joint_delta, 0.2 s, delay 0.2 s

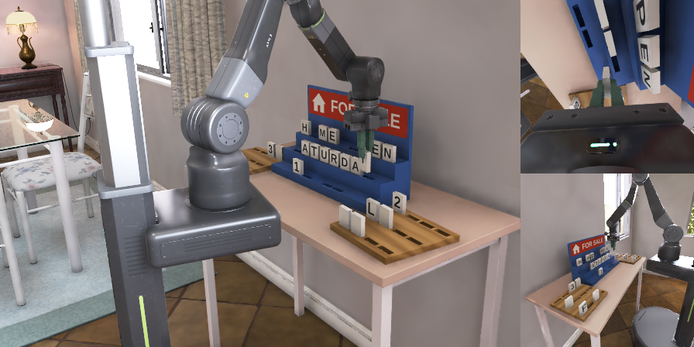R joints -22 40 97 0 43 -70, 500 108 935, 0 0 -100, 100 3 0, 11. Torso joints 512. Base. Camera -203 -1191 1391, 28 90 -33, 95 -31 -5

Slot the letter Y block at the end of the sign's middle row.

R485507486501505388489 B500500500
